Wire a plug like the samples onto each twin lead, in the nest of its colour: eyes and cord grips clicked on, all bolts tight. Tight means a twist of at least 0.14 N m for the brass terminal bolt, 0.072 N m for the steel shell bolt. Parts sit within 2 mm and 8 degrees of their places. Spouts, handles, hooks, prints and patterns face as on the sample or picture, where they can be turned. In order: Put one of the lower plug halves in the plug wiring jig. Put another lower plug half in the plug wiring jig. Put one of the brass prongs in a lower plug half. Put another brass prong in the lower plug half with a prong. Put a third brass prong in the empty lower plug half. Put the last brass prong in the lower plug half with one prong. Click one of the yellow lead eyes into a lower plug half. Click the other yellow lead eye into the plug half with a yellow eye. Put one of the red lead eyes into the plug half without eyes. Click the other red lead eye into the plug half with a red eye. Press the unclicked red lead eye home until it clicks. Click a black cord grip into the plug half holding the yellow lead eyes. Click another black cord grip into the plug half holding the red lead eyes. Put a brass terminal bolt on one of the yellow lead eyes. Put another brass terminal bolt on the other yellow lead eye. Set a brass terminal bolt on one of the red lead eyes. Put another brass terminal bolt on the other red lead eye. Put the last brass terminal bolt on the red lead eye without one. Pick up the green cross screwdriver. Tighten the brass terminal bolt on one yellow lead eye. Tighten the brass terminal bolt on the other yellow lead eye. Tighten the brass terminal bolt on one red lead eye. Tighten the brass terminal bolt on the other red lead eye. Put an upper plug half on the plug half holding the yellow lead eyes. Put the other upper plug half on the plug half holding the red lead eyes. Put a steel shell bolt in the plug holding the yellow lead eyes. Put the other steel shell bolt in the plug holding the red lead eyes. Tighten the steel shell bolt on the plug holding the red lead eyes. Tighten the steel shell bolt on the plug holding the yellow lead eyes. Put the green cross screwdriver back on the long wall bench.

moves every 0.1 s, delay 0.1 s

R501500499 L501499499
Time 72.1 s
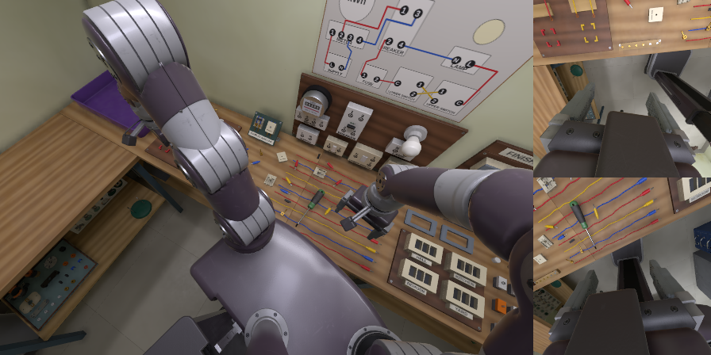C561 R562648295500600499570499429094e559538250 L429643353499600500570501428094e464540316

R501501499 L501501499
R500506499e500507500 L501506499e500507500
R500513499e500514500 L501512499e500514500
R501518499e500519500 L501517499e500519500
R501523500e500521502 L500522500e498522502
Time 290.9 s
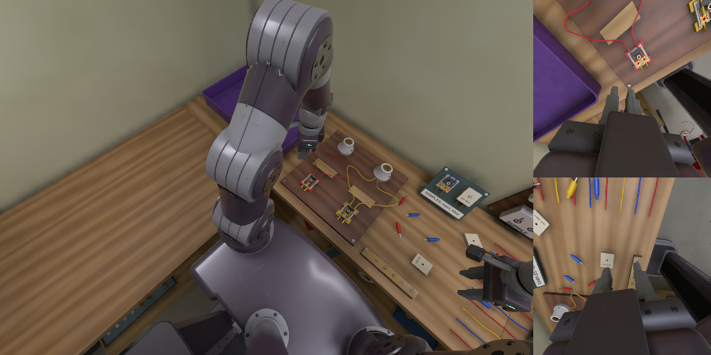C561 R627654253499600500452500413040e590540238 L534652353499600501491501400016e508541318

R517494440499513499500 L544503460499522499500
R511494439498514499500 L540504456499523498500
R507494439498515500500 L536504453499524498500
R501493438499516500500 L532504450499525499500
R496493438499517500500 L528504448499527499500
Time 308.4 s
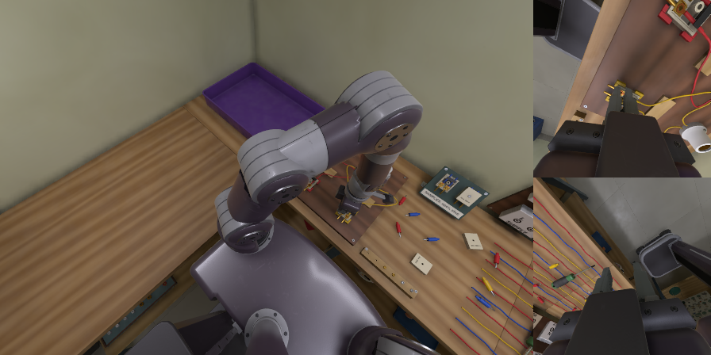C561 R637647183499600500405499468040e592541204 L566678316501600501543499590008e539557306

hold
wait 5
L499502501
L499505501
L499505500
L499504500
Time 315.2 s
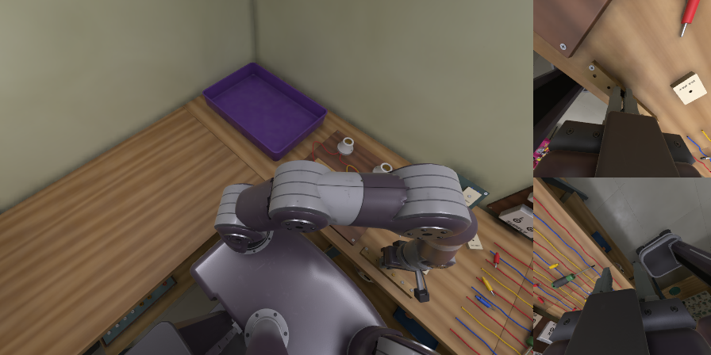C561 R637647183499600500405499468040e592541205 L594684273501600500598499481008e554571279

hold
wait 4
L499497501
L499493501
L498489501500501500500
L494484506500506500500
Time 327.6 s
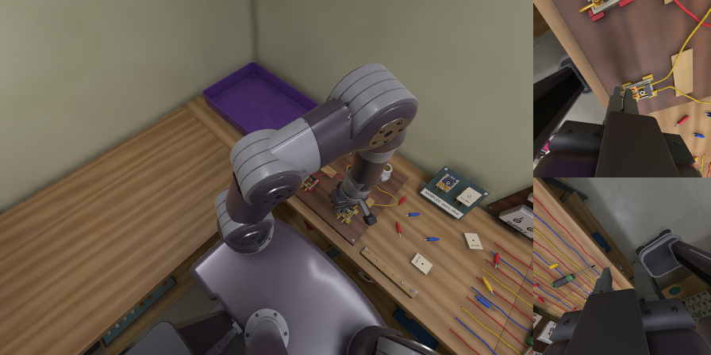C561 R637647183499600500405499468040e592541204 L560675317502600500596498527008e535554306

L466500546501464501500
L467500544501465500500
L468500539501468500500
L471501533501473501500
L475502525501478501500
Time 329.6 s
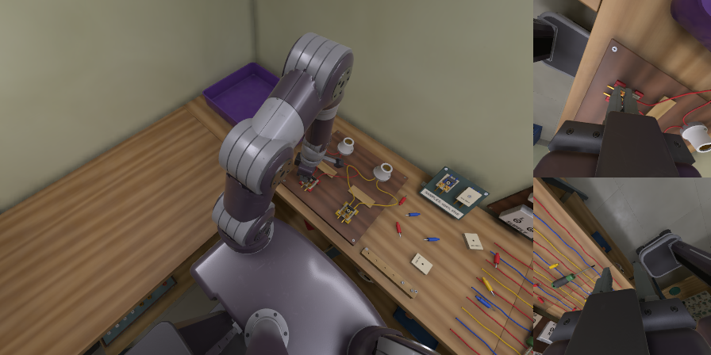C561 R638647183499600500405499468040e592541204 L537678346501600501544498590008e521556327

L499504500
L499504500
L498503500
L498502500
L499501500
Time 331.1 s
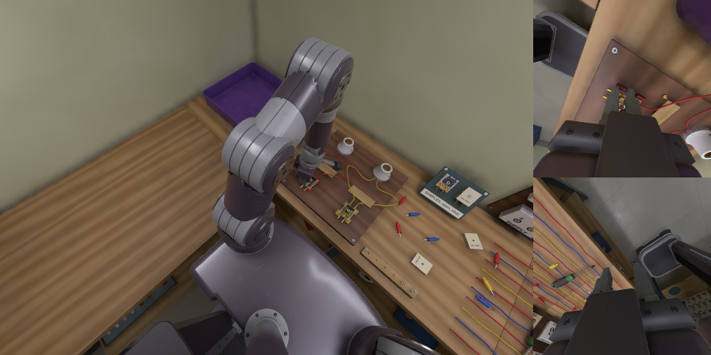C561 R638647183499600500405499468040e592541204 L536681346501600502544498590014e522559329

hold
L499496501
L499492501
L499489500
L499488501500498500503
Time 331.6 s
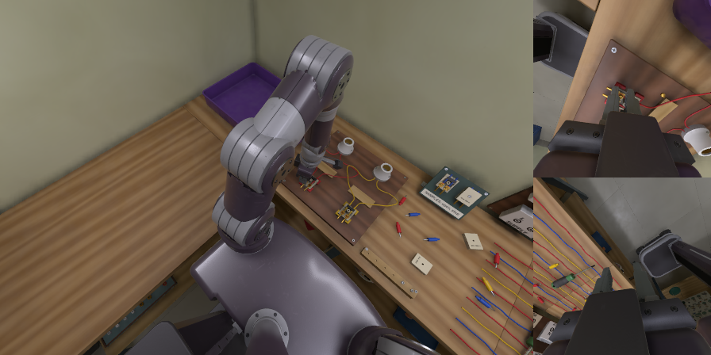C561 R638647183499600500405499468040e592541204 L536679347501600502544498590014e521557328

L502491509500490499500
L504495519500482498500
L506498525500475498500
L507499528499472498500
L507499527499473498500
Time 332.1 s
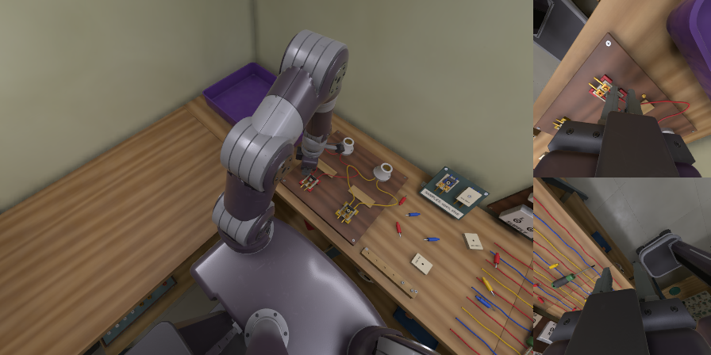C561 R638647183499600500405499467040e592541204 L539676355503600502514498599017e519556330

L505500522500477498500
L503504517501483498500
L501508511500489499500
R499499500 L501508505500494499500
L500506502
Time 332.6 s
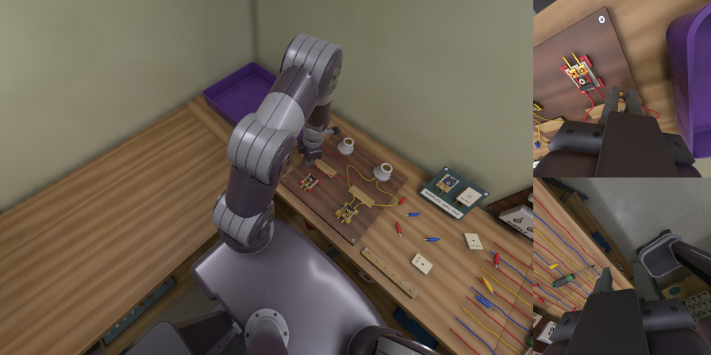C561 R638647183499600500405499468040e592541204 L541678365505600502480499598017e520560336

L499503500
hold
hold
hold
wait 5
L501504500
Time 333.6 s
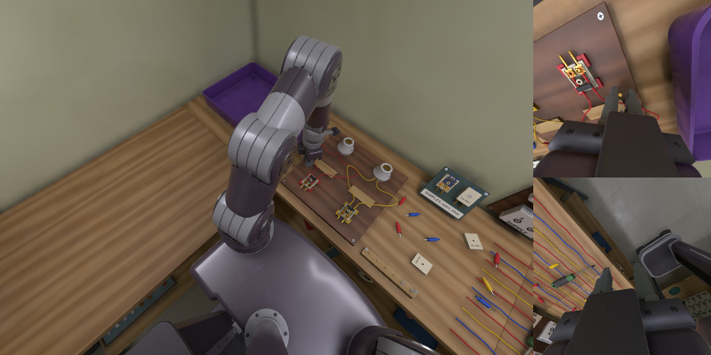C561 R638647183499600500405499468040e592541204 L541680365505600502479499598017e520562337

L502507500
L502508500
L501509500
L500508500
L499505500500500500500
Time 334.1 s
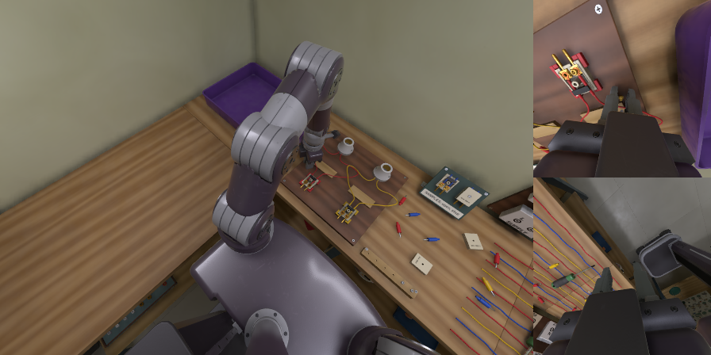C561 R638647183499600500405499468040e592541204 L543684365505600502480499598017e522565338

L499503500
hold
hold
L499500500500500500490
hold
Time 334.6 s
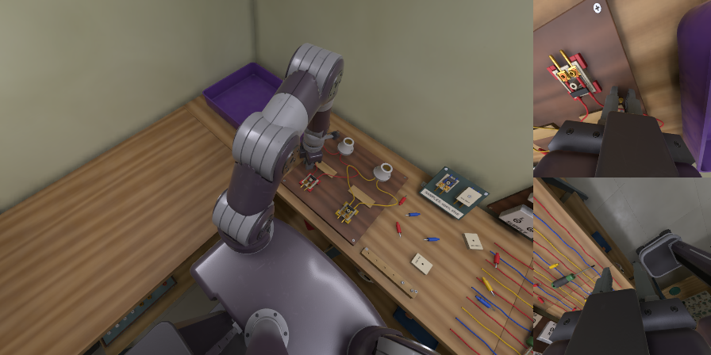C561 R638647183499600500405499468040e592541204 L543685365505600502480499598017e522566339

hold
hold
hold
L499500500500500500497
L499500500500500500504
hold
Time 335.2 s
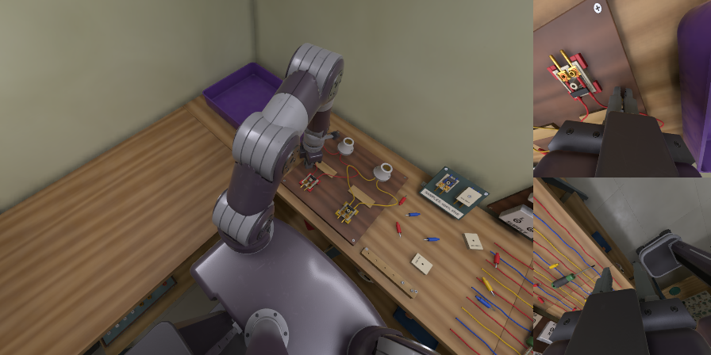C561 R638647183499600500405499468040e592541204 L543685365505600502480499598008e522566339

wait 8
L499494501
L499487500
L500478498500502499500
L504472494501506499500
L513477485503518499500
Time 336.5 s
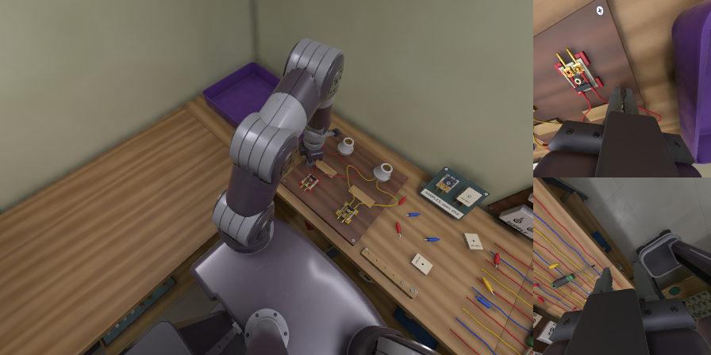C561 R638647183499600500405499468040e592541204 L543680365506600502481499598008e521562336

L521486474505529499500
L525494470507534499500
L526498469507536499500
L526499469507536500500
L526500468508536500500
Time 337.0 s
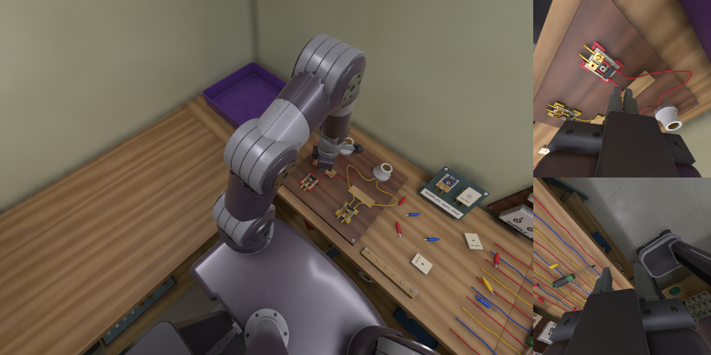C561 R638647183499600500405499468040e592541204 L554673352509599509532488594008e525555324

L526500468508536501500
L526500468509535501500
L526500468509535502500
L525500467509536503500
L526500467510535503500
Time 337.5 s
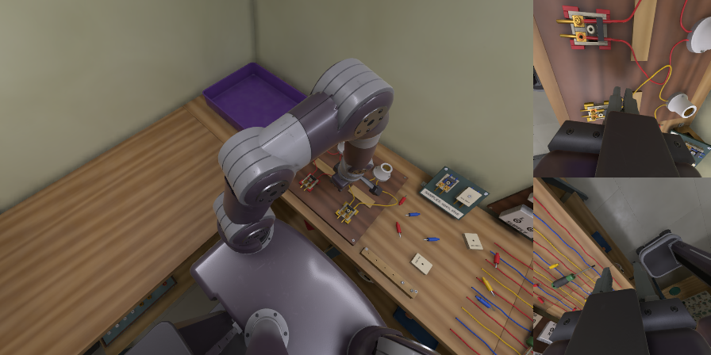C561 R638647183499600500405499468040e592541204 L569673335515597518584478550008e531556310

L528501467512534503500
L530502465516533502500
L533503463519531500500
Re501500500 L535503463521527498500e503525466
Re502500500 L536503462523524496500e507528465
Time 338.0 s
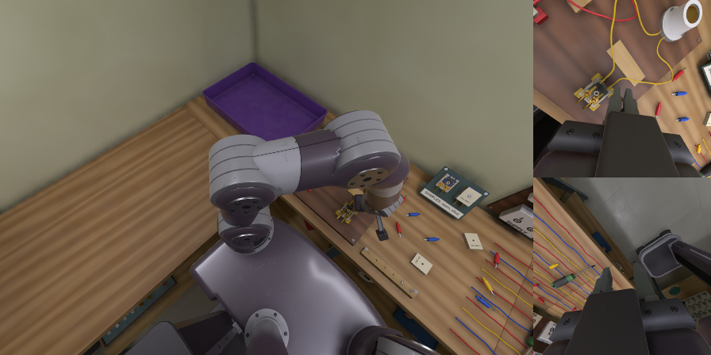C561 R638647183499600500405499468040e592541204 L586673316525591533596479484008e532565293

L536503463525521495500
L533503465524518496500
L528503469521514497500
L523505475518511498500
L516511483514508499500
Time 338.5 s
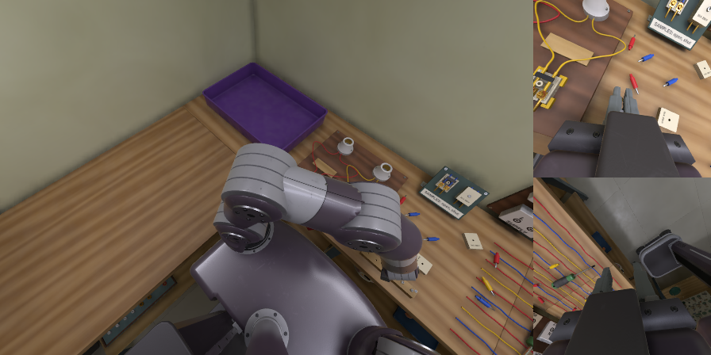C561 R637647183499600500405499468040e592541205 L604675296545569556582491444008e538580275

L510516489509505499500
L504517495504503499500
L500516500
L499512501500500500500
L499508501
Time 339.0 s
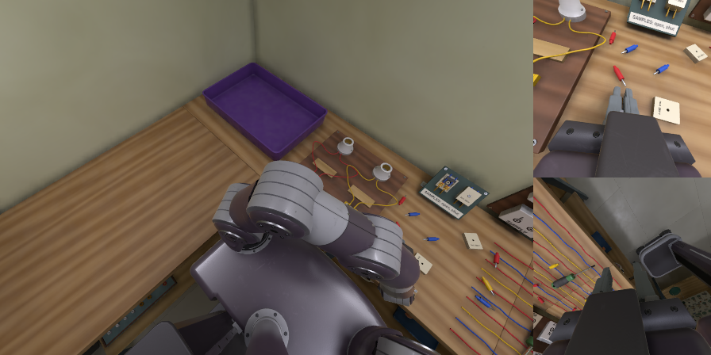C561 R637647183499600500405499467040e592541205 L610683291551560562577500436008e542593269

hold
hold
hold
L499500501500500500512
hold
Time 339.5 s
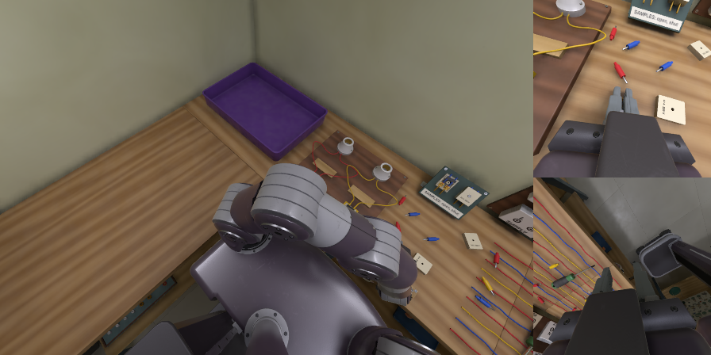C561 R637647183499600500405499468040e592541205 L610685291551560562577500436008e543594269

hold
hold
L499499500
hold
L499497500
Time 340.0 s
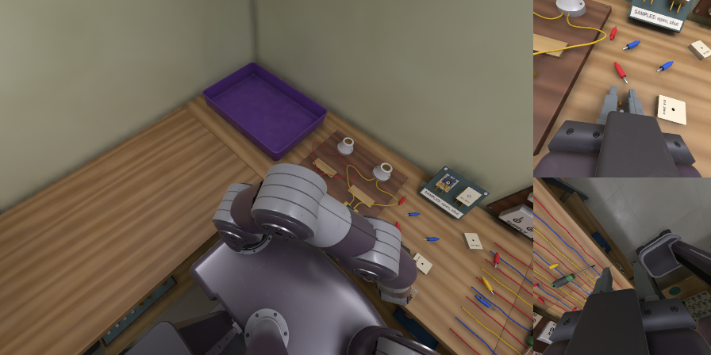C561 R637647183499600500405499468040e592541205 L610685291551560562577500436020e543595269

L499493500
L499490500
L499488501
L499489501
hold
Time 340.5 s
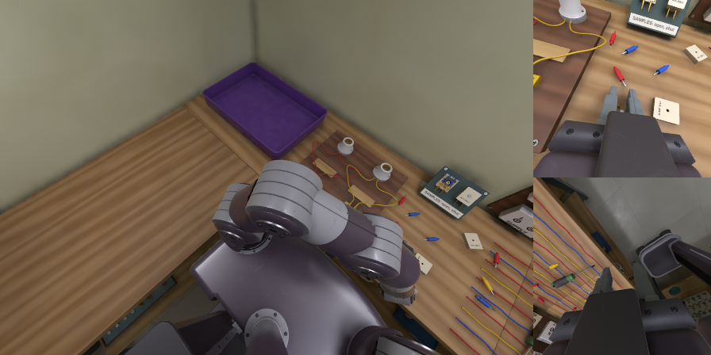C561 R637647183499600500405499468040e592541205 L610681291551560562577500436020e542591269

hold
hold
hold
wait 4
L500493500
L500488500499500500500
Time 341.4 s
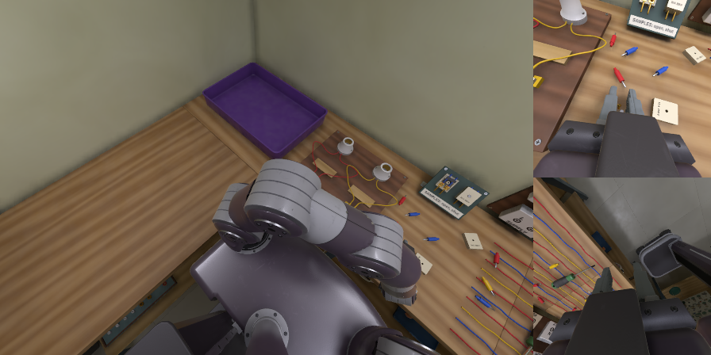C561 R637647183499600500405499468040e592541205 L610680291551560562577500436020e542590269

L500487501494500505500
L501489503488500510497
L502494503484499512500
L502498503483499514500
L502501503483500514500
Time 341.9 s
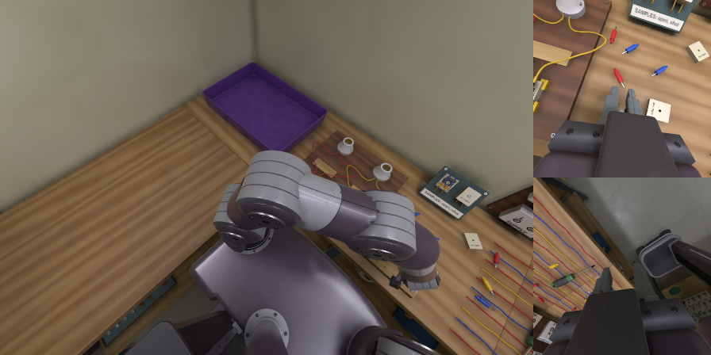C561 R637647183499600500405499467040e592541205 L611675292541577549577500437017e542580274

L502502502483500514500
L501502502483500514500
L500501502483500514500
L500502503483500514500
L501503502482500513500
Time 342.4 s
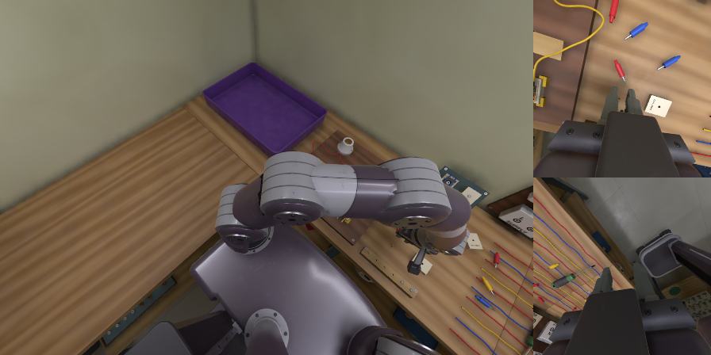C561 R637647183499600500405499467040e592541205 L612676293517596521578500437017e551573283

L500506500484500511500
L499508500488501509500
L499508500494501505500
L499506499
L498503499
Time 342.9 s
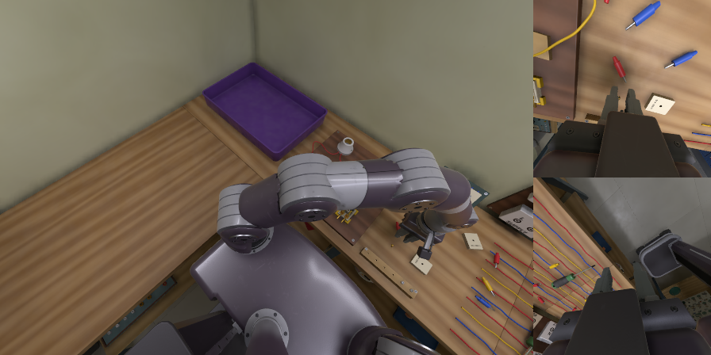C561 R637647183499600500405499468040e592541204 L612680293501600500577500436017e558579291

L498501500
hold
hold
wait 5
L496502498500499500500
L494505496500498500500
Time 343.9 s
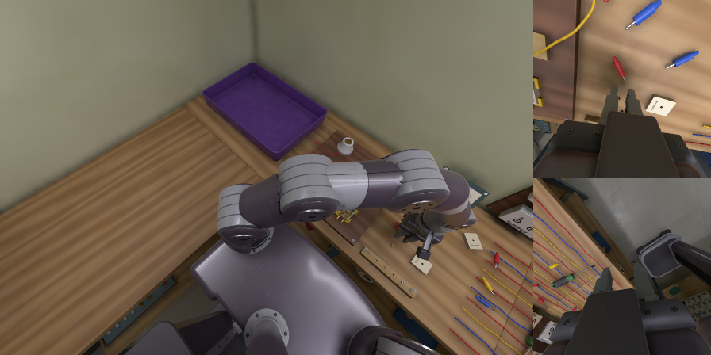C561 R637647183499600500405499468040e592541204 L612681293501600501577500436017e558580291

L492508494500497500500
L491509493499496500500
L493509494
L496508497500499500500
L497506499
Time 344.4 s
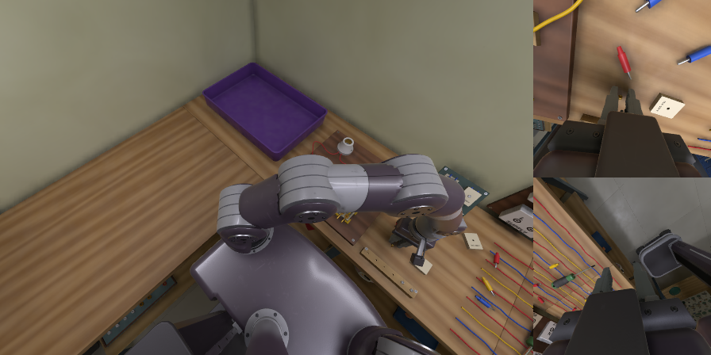C561 R637647183499600500405499468040e592541204 L609686290501600500580499440017e558581290

L498504500
L499502500
hold
hold
L499499500500500500491
hold
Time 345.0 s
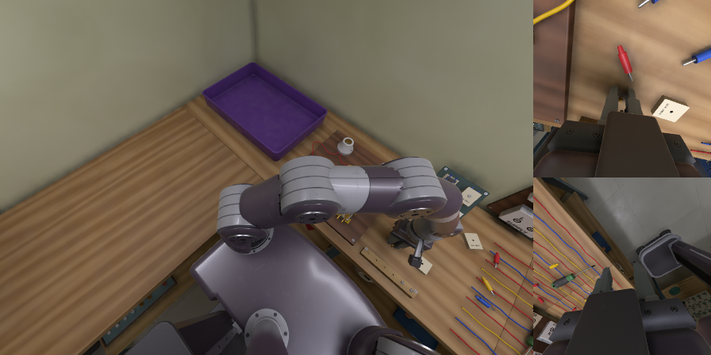C561 R637647183499600500405499468040e592541204 L609688290500600500580500440017e559583290

hold
hold
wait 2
L499493500
L499487500500500499500
L497478497501503497500
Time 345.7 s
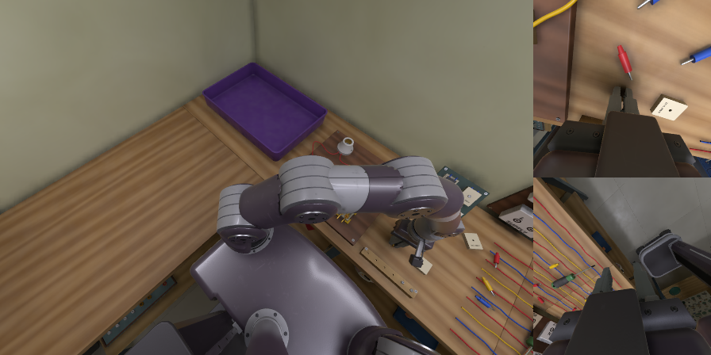C561 R637647183499600500405499468040e592541204 L609686290501600500580500440008e558582290

L495473493503507494500
L491475486506513489500
L488482480509519484500
L487489478512521482500
L487495477512521483500
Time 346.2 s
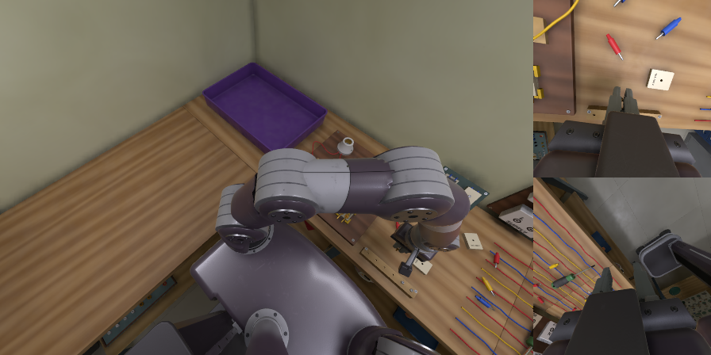C561 R637647183499600500405499468040e592541205 L605675283522597509564493423008e549568284

L488499477512519485500
L489502481511516488500
L490506487510512491500
L493509492507508493500
L496509497504504496500
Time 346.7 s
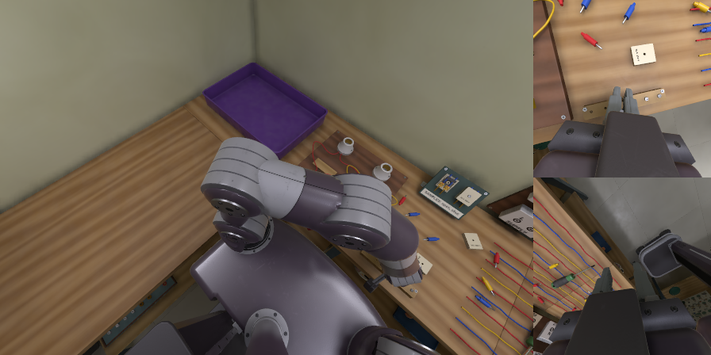C561 R638646183499600500405499468040e592541205 L600676273548586517536498407008e531573276

L498507500
L499504501
hold
hold
hold
hold
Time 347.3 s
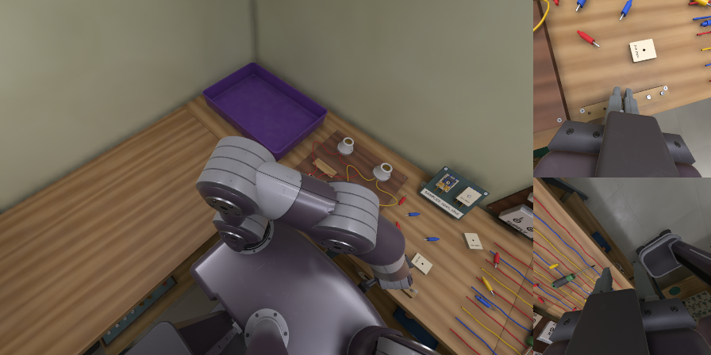C561 R637647183499600500405499468040e592541205 L599679272550584518535500406008e528577276

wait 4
L498502499
L496505498
L496505499
Re501501500 L496503500e504499498
L497502500e505498497
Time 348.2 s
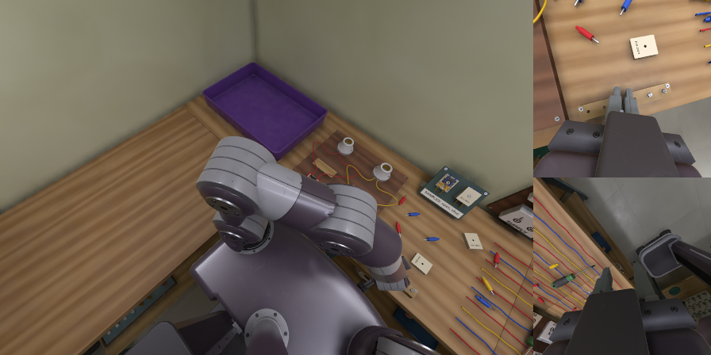C561 R637647183499600500405499468040e592541205 L598681272550584518535500406008e528579275

Le503501498
L499501500
hold
L499501500
hold
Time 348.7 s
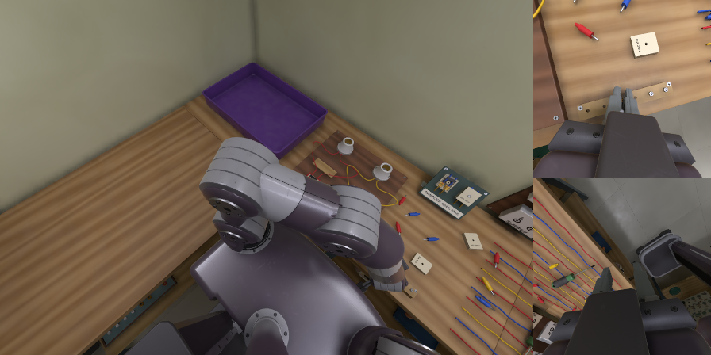C561 R637647183499600500405499468040e592541205 L598682271550584518535500406008e529578275

L498500500
L497500500
L497499500
L497500500
L496500499
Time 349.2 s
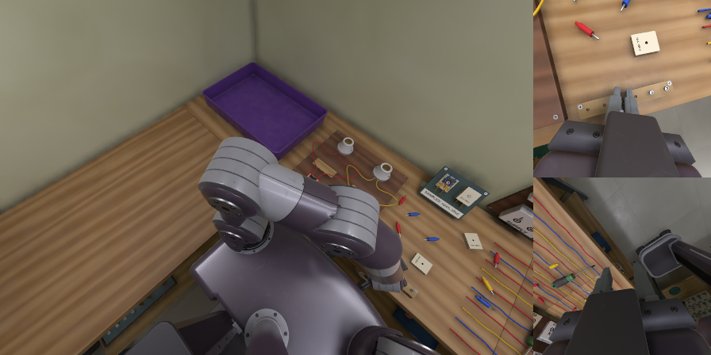C561 R637647183499600500405499468040e592541205 L597682271551584518535500406009e529578275

L496500499500501501500
L496500499
hold
hold
L498500500
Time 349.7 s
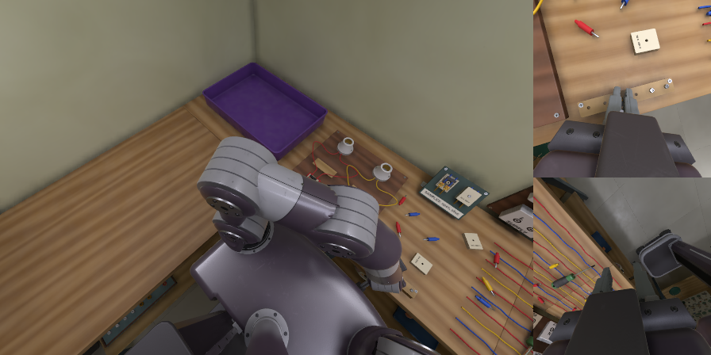C561 R637647183499600500405499468040e592541205 L596682271550585518534500406009e528578274

hold
hold
hold
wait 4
L498500500500500500508
hold
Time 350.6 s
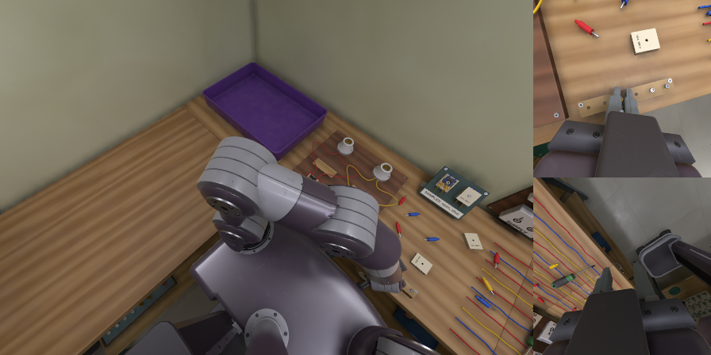C561 R637647183499600500405499468040e592541205 L596682271550585518534500406009e528578274

hold
L500500500
L500499500
L500498500
L500495501
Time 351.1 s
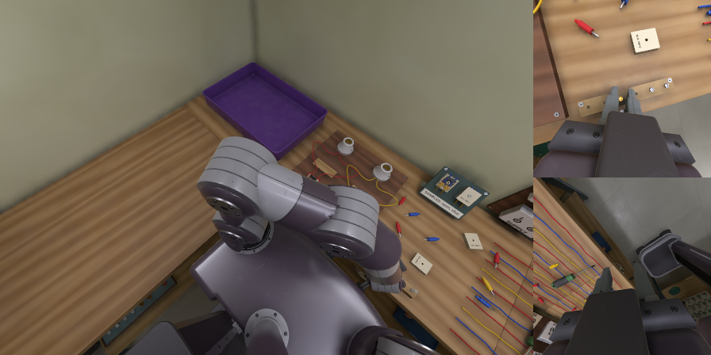C561 R638647183499600500405499468040e592541205 L596682271550585518534500406016e528578274

L502490502
L504490502
L502494502
hold
hold
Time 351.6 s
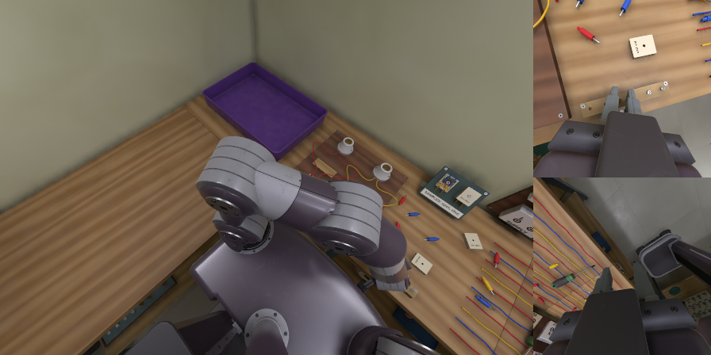C561 R637647183499600500405499468040e592541205 L597679271550585518534500406016e529575275

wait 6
L499493500
L500487500500501502500
L500488499501509509500
L500493498503517517500
L500497498503520519500
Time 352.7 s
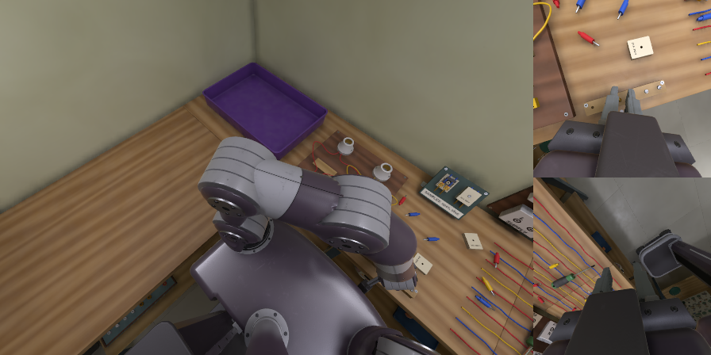C561 R638646183499600500405499468040e592541205 L598675271546587516528503404016e532570275

Re501501500 L500500499501520519500e536484500
L501500498500521518500
L501499497499523518500
L500500497497523518500
L500501496496519515500
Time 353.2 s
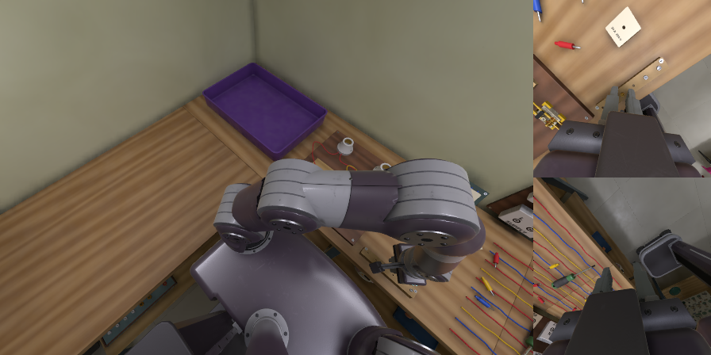C561 R637647183499600500405499468040e592541205 L597675270516598507487509401016e549562275

L500503497496514510500
L499505499498508505500
L499506500
L499503500500500499500
hold
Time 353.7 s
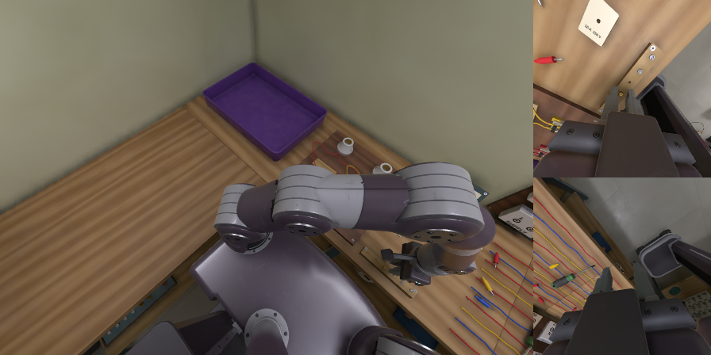C561 R637647183499600500405499468040e592541205 L597678269500600500465500407016e554567277

hold
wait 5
L499500500
L498504501
L497508501
L496510501
